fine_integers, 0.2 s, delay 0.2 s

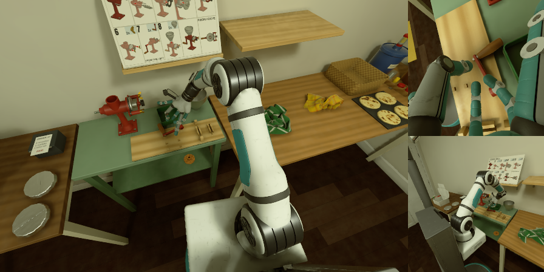R 636 247 110, -12 61 -79, 34 -72 -61, 28, tips 0 -22 146, 109 -35 133, 12 18 146, -13 17 146, -108 -35 133. Base. Head -9 54. Camera 15 176 789, 58 -10 -81, -16 -99 0
63615,24739,11048,-24268,-4858,46,2768,0,-2246,14633,10884,-3520,13286,1235,1761,14641,-1270,1740,14616,-10829,-3508,13339,0,0,0,-1616,9414

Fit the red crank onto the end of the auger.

62990,24013,10546,-24346,-8564,-919,3096,0,-2355,14681,11236,-3625,12860,1338,1930,14709,-1394,1893,14710,-11326,-3689,12879,-16,-4,1,-1616,9414
